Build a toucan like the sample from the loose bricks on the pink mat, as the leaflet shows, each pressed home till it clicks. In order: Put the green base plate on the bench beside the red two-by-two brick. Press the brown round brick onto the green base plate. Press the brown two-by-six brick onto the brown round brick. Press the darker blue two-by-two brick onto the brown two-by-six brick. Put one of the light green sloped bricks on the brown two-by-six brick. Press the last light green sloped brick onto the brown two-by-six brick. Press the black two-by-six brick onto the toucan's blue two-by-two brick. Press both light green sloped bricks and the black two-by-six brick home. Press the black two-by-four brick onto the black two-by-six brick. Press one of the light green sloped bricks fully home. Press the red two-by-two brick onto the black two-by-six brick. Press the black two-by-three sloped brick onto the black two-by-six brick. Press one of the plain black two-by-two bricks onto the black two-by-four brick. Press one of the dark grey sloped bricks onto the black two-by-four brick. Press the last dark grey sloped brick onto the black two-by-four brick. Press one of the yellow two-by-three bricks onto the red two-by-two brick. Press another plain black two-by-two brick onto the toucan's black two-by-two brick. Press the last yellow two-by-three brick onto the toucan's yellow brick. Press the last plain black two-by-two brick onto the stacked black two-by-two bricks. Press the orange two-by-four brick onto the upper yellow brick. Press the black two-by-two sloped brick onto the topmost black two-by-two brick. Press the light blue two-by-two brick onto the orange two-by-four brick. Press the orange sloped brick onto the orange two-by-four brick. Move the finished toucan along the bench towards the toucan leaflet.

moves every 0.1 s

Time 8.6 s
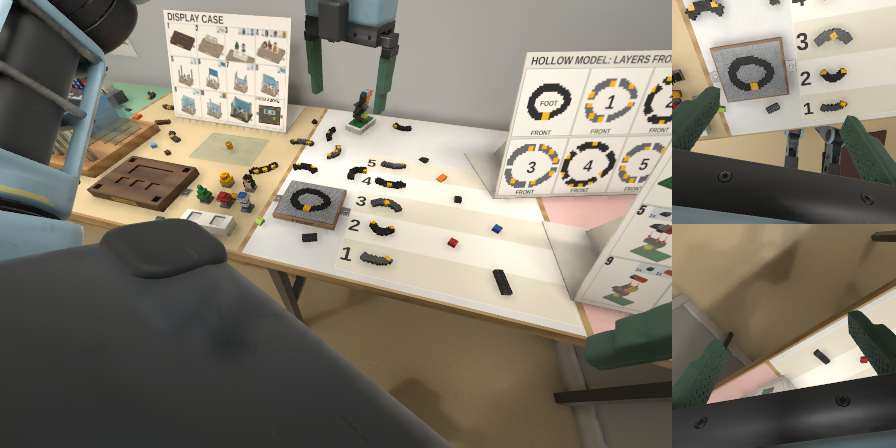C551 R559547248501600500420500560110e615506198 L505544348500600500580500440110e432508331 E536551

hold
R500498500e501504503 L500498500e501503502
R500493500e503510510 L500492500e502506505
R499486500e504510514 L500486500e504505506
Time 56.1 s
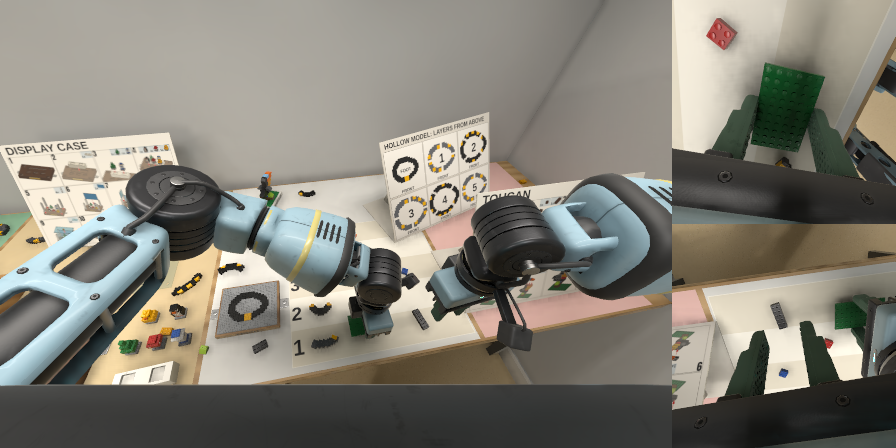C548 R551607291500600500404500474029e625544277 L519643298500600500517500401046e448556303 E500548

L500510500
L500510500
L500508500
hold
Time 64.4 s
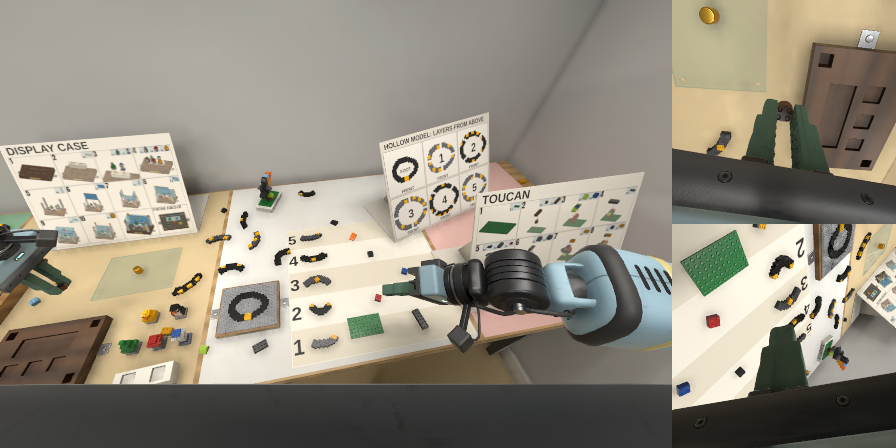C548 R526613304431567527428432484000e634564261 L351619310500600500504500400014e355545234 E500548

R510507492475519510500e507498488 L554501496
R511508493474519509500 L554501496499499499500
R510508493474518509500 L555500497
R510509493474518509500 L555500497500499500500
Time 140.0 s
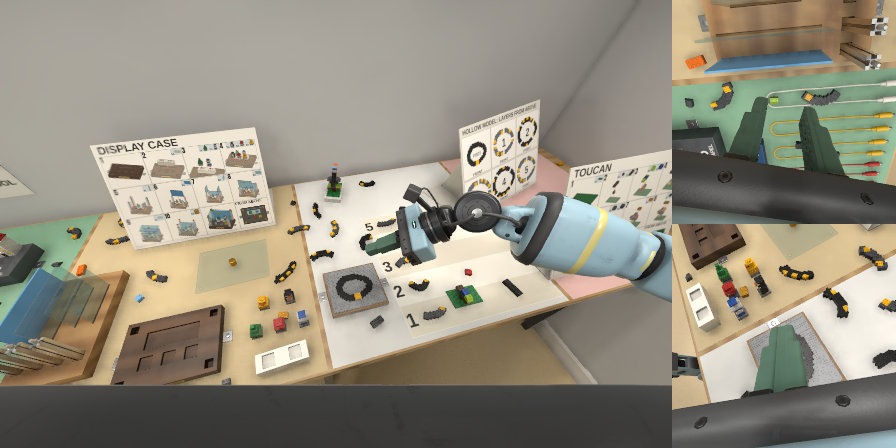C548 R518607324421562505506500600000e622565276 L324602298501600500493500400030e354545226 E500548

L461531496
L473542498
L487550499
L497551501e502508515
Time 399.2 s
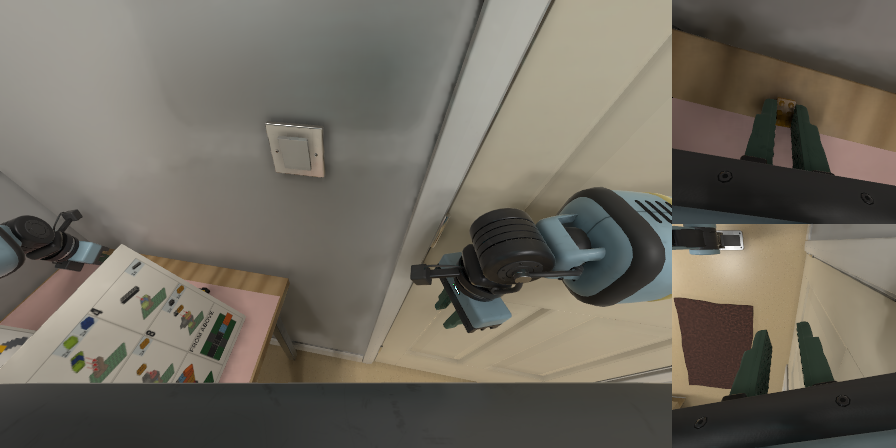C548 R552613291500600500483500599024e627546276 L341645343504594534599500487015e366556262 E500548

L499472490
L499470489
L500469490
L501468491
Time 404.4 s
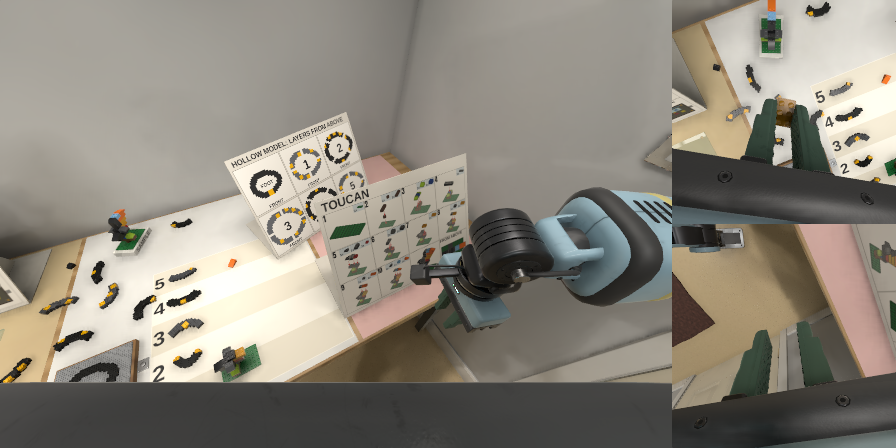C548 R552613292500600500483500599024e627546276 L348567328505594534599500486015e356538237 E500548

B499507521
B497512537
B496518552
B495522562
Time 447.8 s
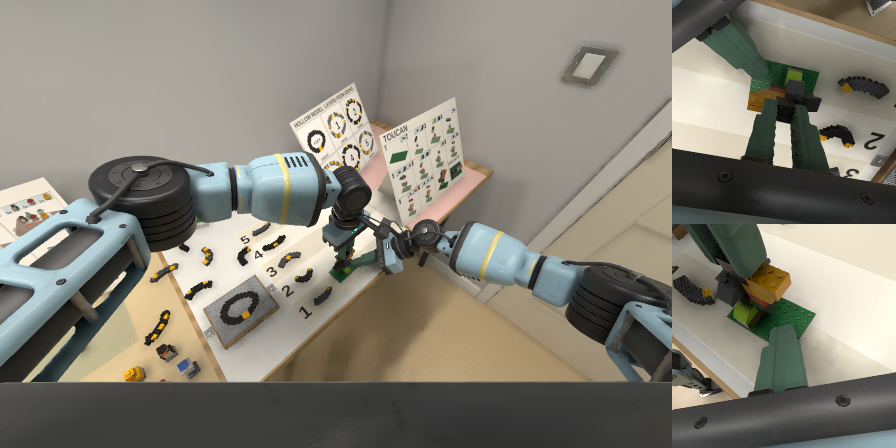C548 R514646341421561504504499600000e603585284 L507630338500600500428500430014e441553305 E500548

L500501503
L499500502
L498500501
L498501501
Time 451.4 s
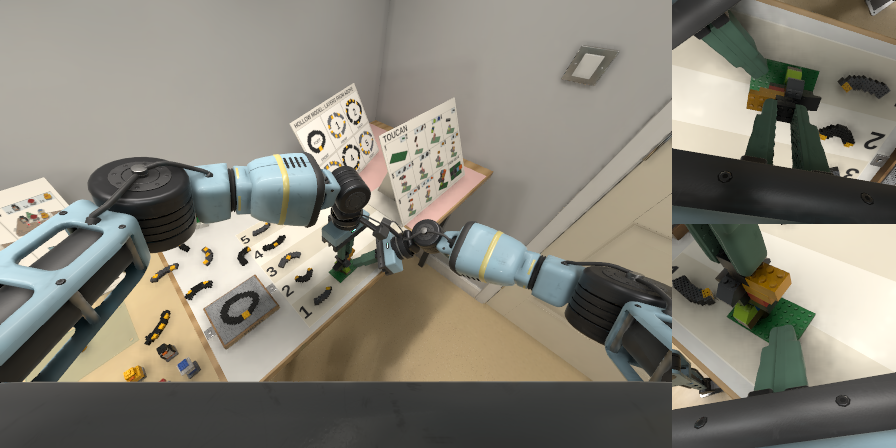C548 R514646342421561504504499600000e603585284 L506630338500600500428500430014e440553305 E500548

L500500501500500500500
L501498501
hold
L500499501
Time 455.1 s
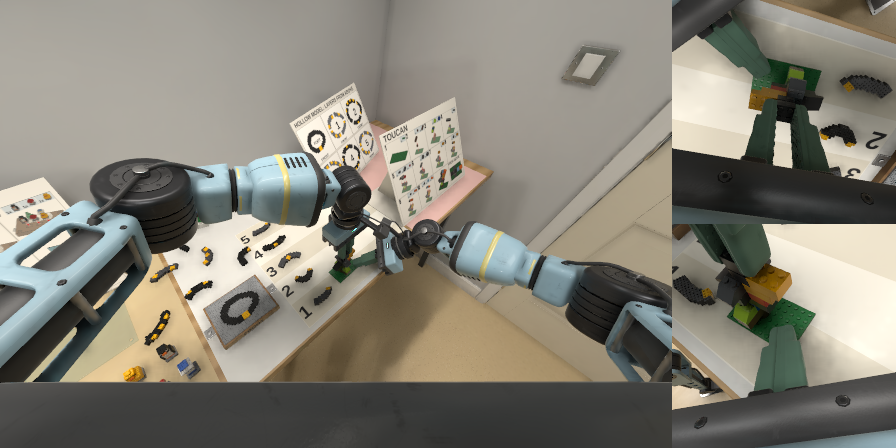C548 R514646341421561504504499600000e603585284 L507630339500600500428500430014e440554305 E500548

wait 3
L499503500
L499505500
L499506499
L499507499
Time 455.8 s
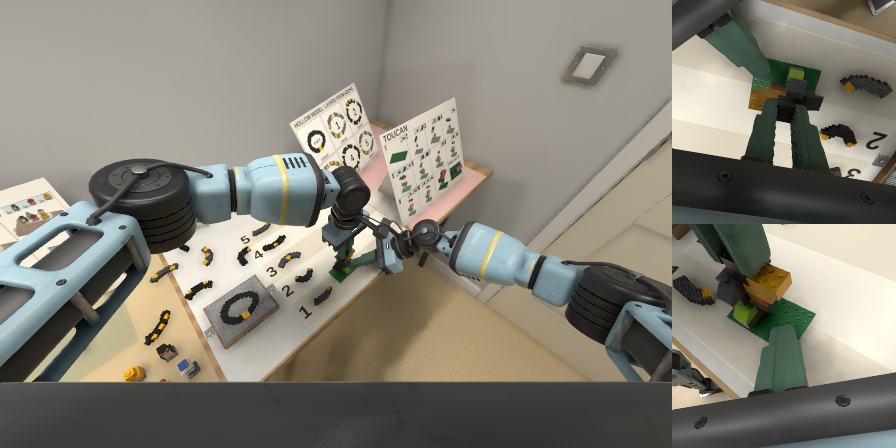C548 R514646342421561504504499600000e603585284 L507630339500600501428501430014e440554305 E500548

hold
hold
hold
L498508500498500501500
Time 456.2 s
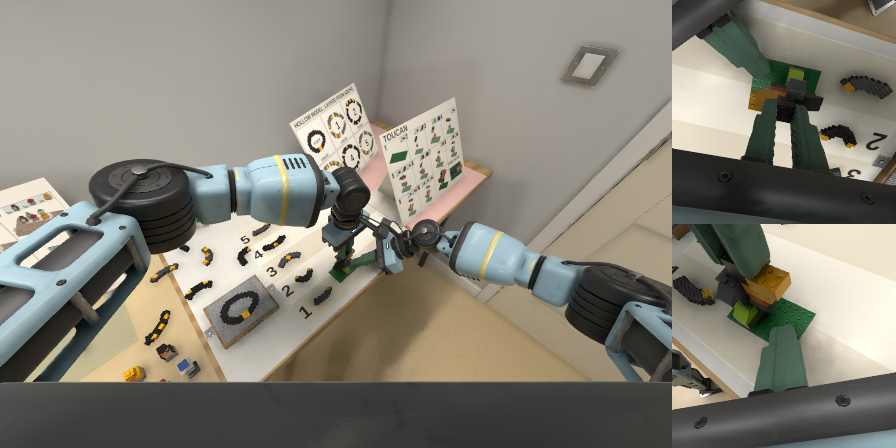C548 R514646341421561504504499600000e603585284 L507630339500600501428501430014e440554305 E500548

L498509499
L498510499498500501500
L497511499
L497511499499500502500
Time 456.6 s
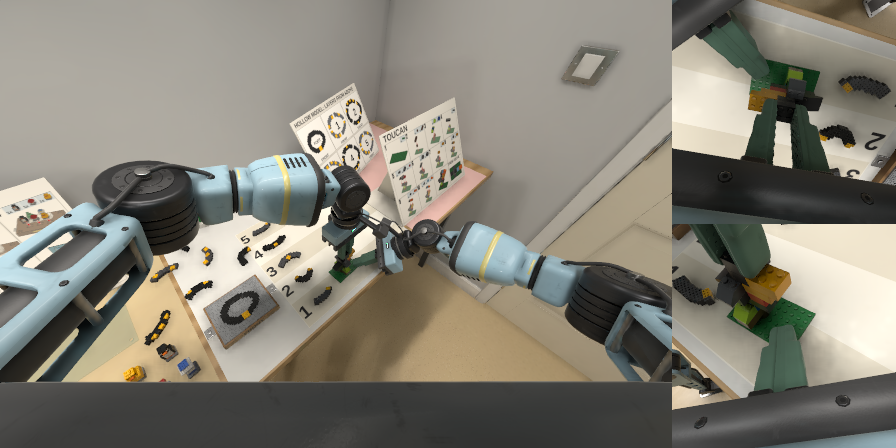C548 R514646342421561504504499600000e603585284 L507630339500600499429499430014e441555305 E500548

hold
hold
L498506500500500500500
L500502500501500500510
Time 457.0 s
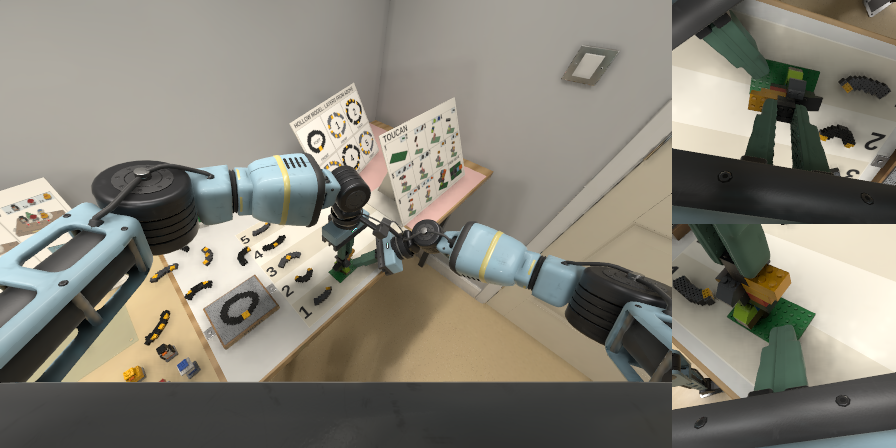C548 R514646341421561504504499600000e603585284 L507630338500600499429500430014e440554305 E500548

L500501500
L500500501
hold
L500499501
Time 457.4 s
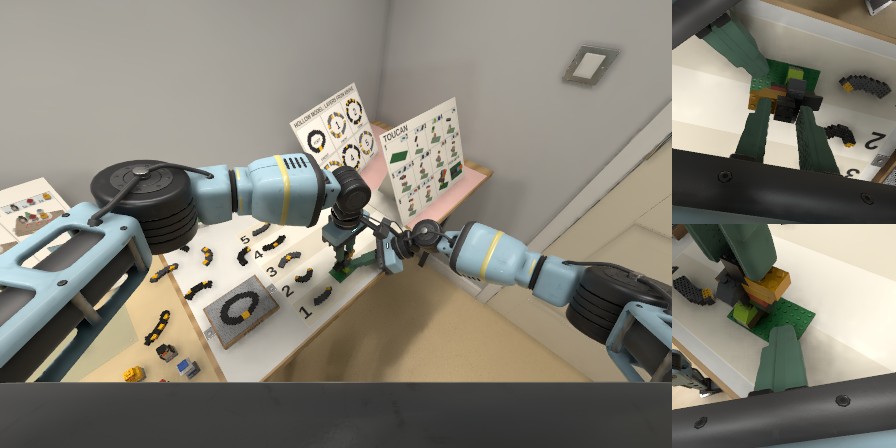C548 R514646341421561504504499600000e603585284 L507630338500600500429500430024e440554304 E500548

L500495500
L499489500500499500500
R501502499 L490483499500496500500
R503497499e504493502 L478481498500492500506
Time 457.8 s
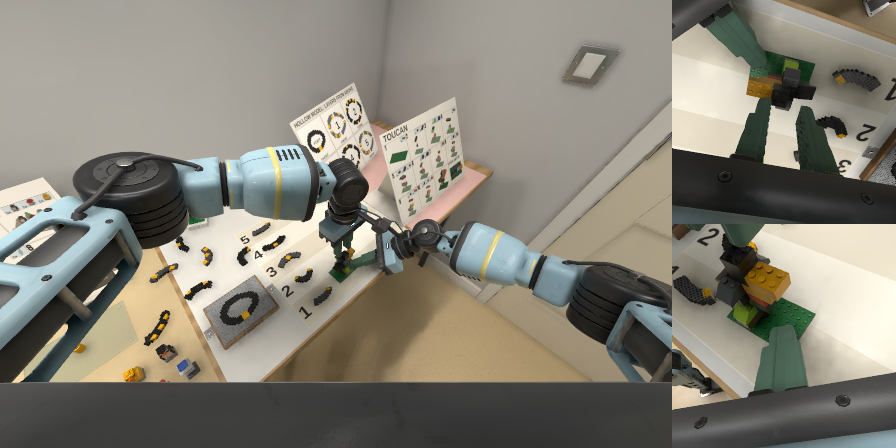C548 R515646341421561503504500600000e603584283 L504624338500600500432500427026e438552304 E500548

R512490499 L464483496500484500500e462484499
R520482499 L453488493500478500500e453486495
R521482498497503500500 L448493492500474500500e450490491
R516483498492507500500 L447496492500473500500e451492488
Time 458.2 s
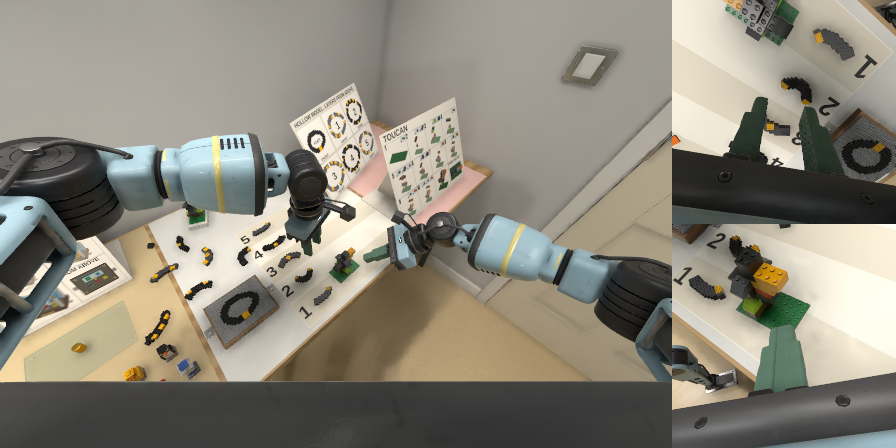C548 R521639341421562504506501600000e609579282 L486619336500600501455501411030e419546303 E500548

R510489498485513500500 L447498492499474500500e453494486
R506491498480519500500 L447498492499474500500e454496483
R504491498477522500500 L447498493499474500500e456496480
R503490498477523501500 L448498493500474500500e458496477
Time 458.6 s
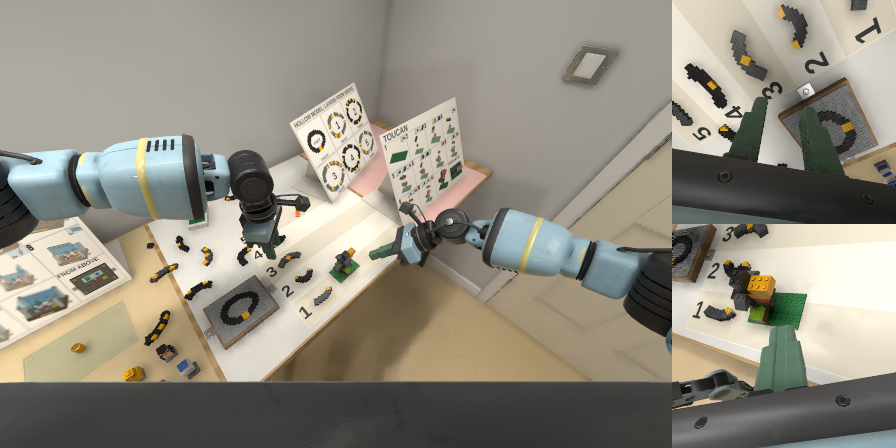C548 R525634340423563508535531588000e614573282 L461618332500600501498501400030e398543295 E500548

R502492498477523502500 L448499492500474500500e460497475
R501492498477523502500 L447498492499474500500
R501491498477524502500 L447498493499473500500
R501491498477524502500 L447498493500473501500
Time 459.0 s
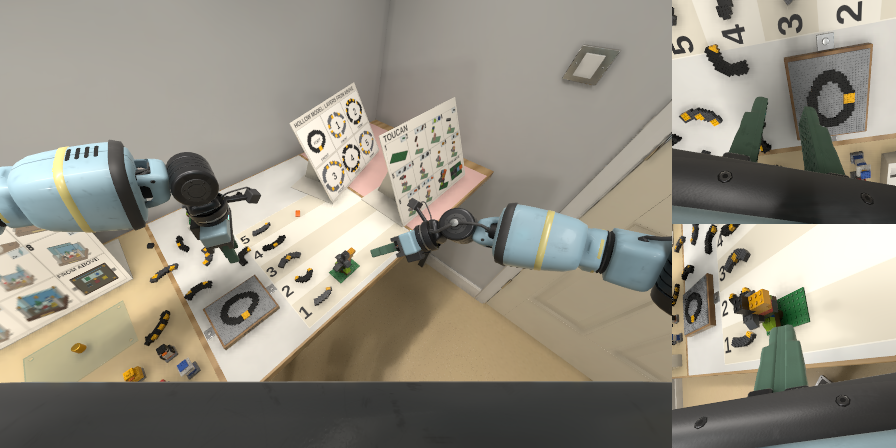C548 R525630339425565514560558556000e617565282 L438617329500600500538500407030e381542283 E500548

R501492497477523503500 L447498492500474501500
R501491498477523504500 L448497492499474500500e472498468
R501491498478524504500 L448497493499474500500e476497469
R501491498478524504500 L448498493500474500500e478500468
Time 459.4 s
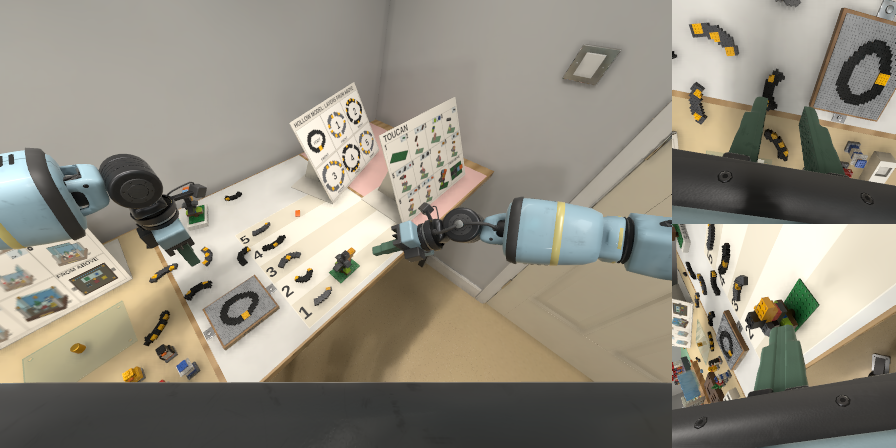C548 R526626338427566518568573510000e618557283 L415615326500600500570500429030e369542269 E500548

R501490498478524505500 L447498493500474500500e480501467
R501492497478524505500 L447499492500474501500
R501490498479524505500 L447497493500474501500
R501492498479524506500 L447498492500474500500
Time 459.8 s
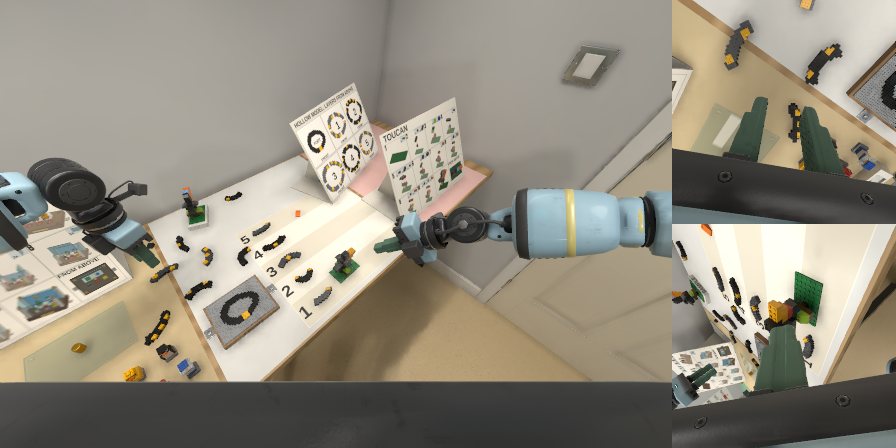C548 R526622337429567523557574463000e617546285 L392614323500600500592500462030e361543255 E500548

R501491498479524507500 L447497493500474500500
R501491498479524507500 L448497493500474500500
R501491498479524507500 L448498493500474500500
R501491498479524507500 L448498492500474501500
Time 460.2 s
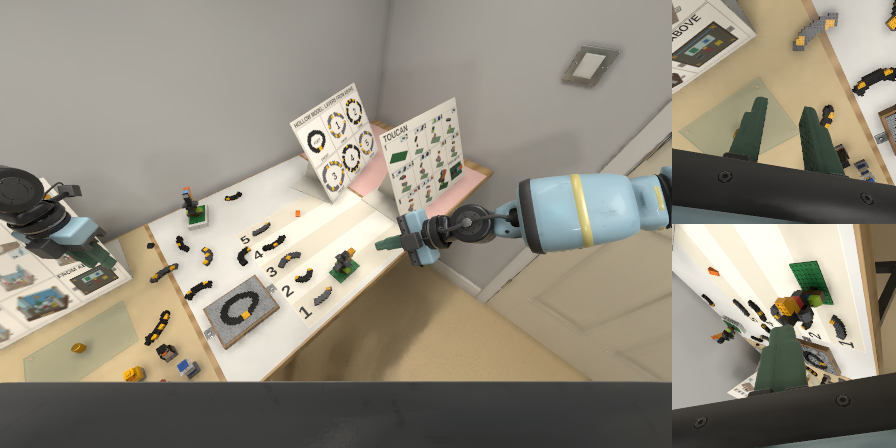C548 R526618336431567528528560425000e614534287 L369613320501600500600499500030e357545245 E500548

R501490498480524508500 L447498492499474501500
R501490498481524508500 L447497493500474500500
R501491498480524509500 L448497493500474500500
R501491498481524509500 L451497493500475501500e499497499
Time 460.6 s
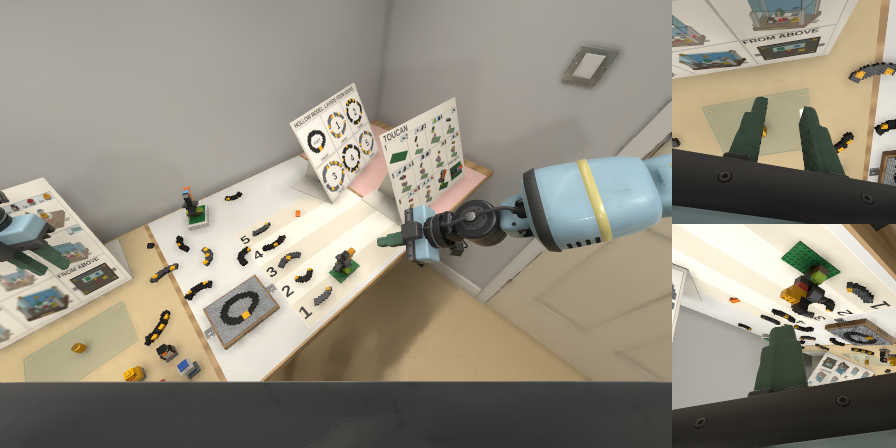C548 R527613335433567533490536407000e611525287 L346612316501600500592499539030e356545241 E500548

R502491498481524509500 L460498495500480501500
R501491498481524510500 L472498497500486501500
R501491498482523510500 L486500498500492500500
R501493497485520509500
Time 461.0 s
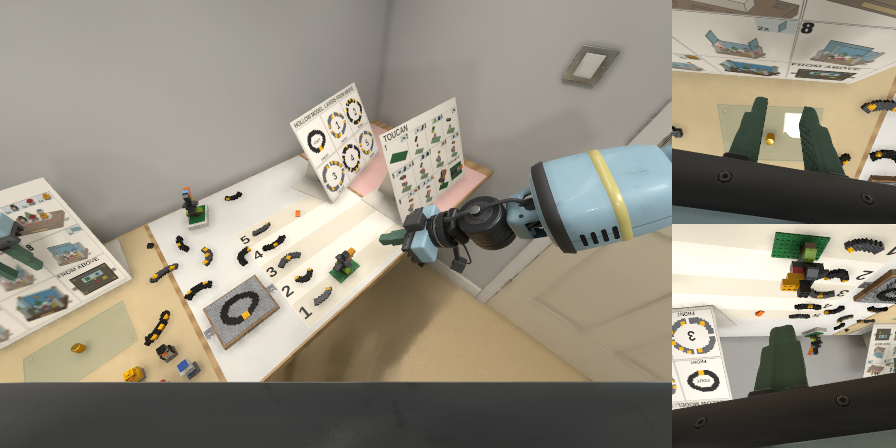C548 R527610334436567537458509410000e610520285 L336611315501600500584499555030e356544241 E500548

R501496499491512505500 L499500500500500501500
R500499500497504502500
L500500500
hold
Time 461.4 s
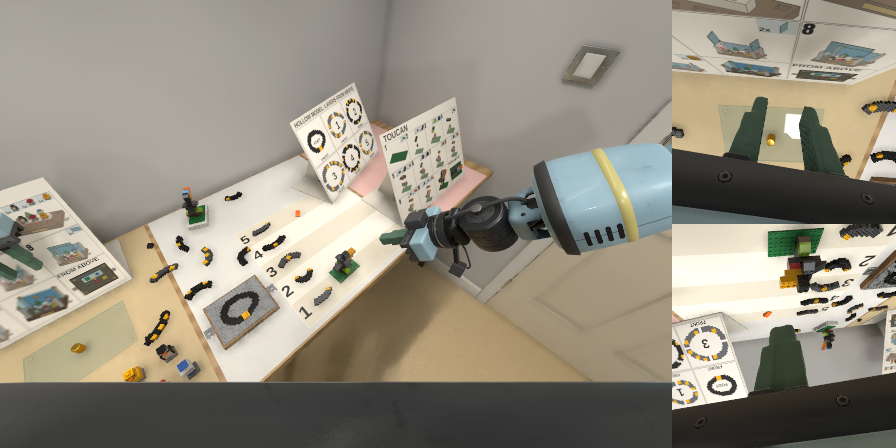C548 R527609334436567538448500414000e611519285 L336611315500600500584500555030e356544241 E500548

hold
hold
hold
L500499500
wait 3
B500501502
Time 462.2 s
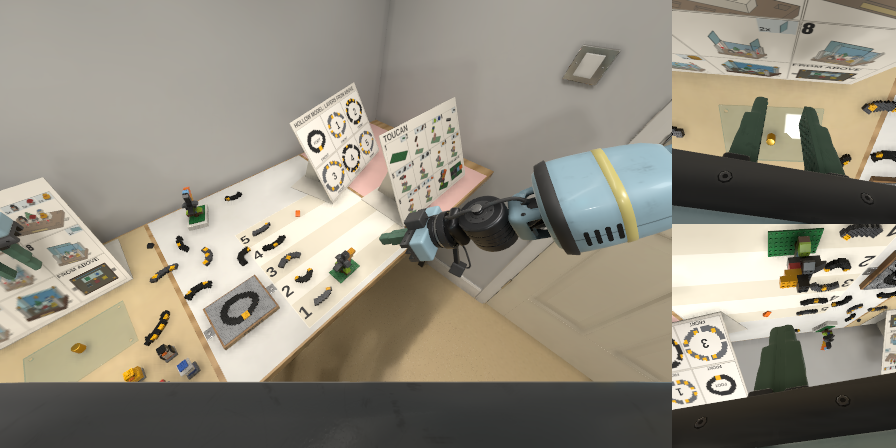C548 R527609334436567538448500414000e611519285 L336611315500600500584500555030e356544241 E500548

B499505506
B497511513
B495518519
B494523526
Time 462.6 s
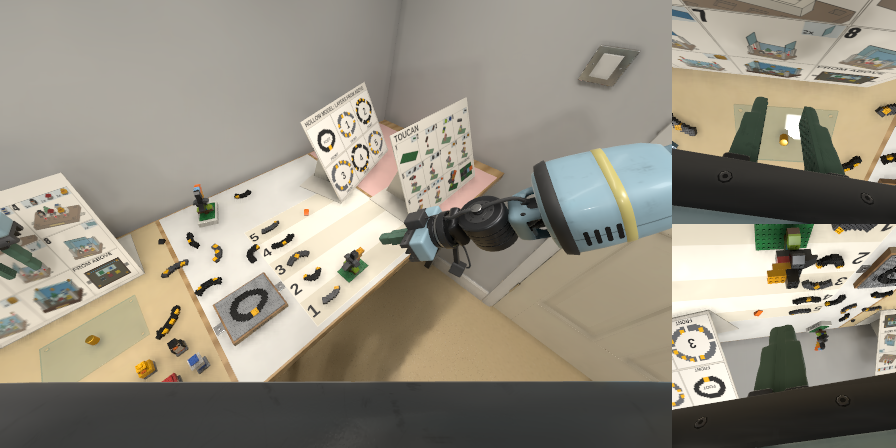C548 R527609334436567538449500414000e610519285 L335611315499600500584501555030e355544241 E500548

R498499499 B493527531
B492530535
B492533537
B491535540
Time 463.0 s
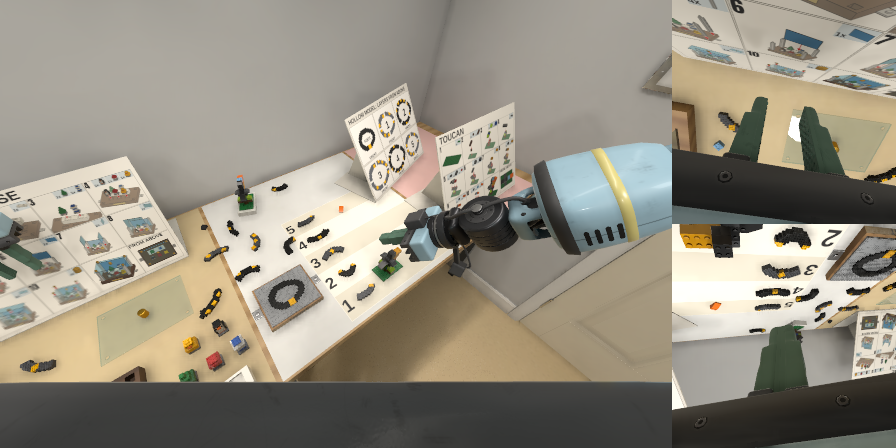C548 R527608334436567538448500414000e610519285 L335611315500600500584500555030e356544241 E500548

B490535541
B490535541
B491533539
B492531536
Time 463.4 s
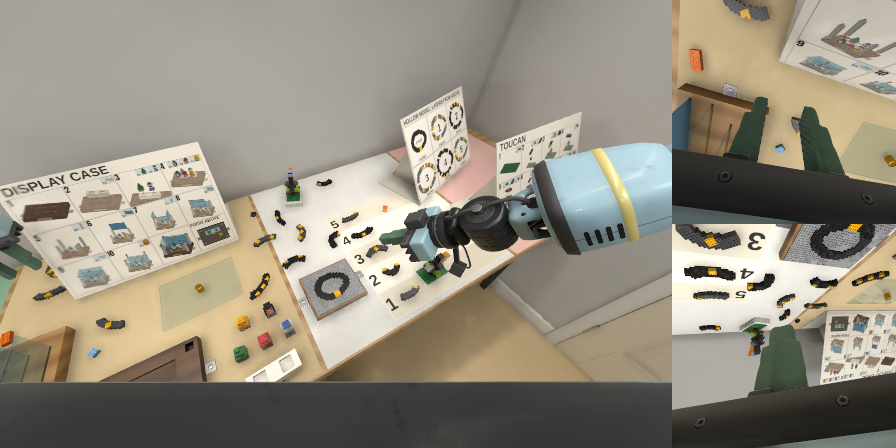C548 R527608334437567538448500414000e611519285 L336611315500600500584500555030e356544241 E500548

L501500500 B493528532
B494524527
B495519522
B497513516
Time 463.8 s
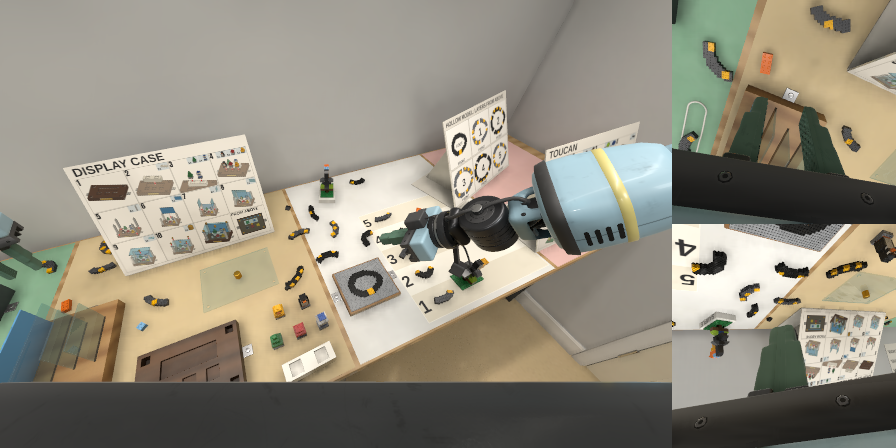C548 R527608334437567538448500414000e611519285 L336611315500600500584500555030e357545241 E500548

B498508509
hold
hold
hold
